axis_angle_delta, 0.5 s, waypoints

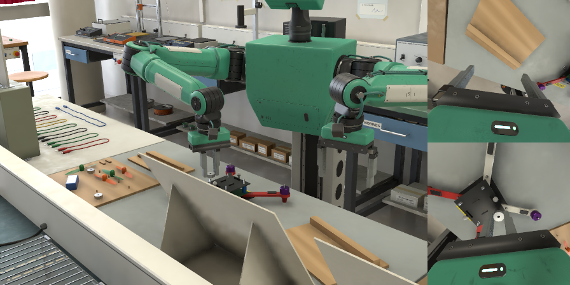R 556 -21 95, 0 0 -100, 81 -59 0, 23. L 564 384 171, 0 0 -100, -3 -100 0, 110. Base. Camera 1688 825 680, -76 -56 -33, -58 81 -4

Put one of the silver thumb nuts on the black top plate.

right position: 0.1 -0.1 -0.7; gripper: 0.0
left position: 0.0 0.0 0.0
